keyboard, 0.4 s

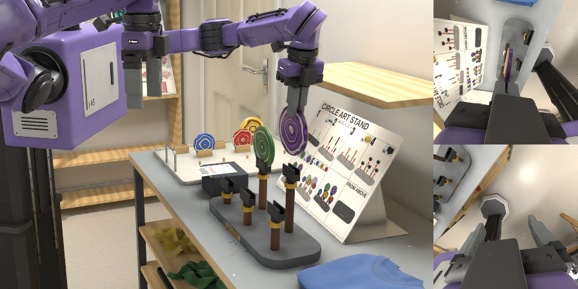R -134 236 1047, 0 100 0, -23 0 -97, 94. L 184 325 1287, -5 99 13, -93 0 -37, 9. Base. Camera 665, 0 30 95, 100 0 0

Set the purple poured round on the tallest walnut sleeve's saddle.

L> a2 f10 w4 x9
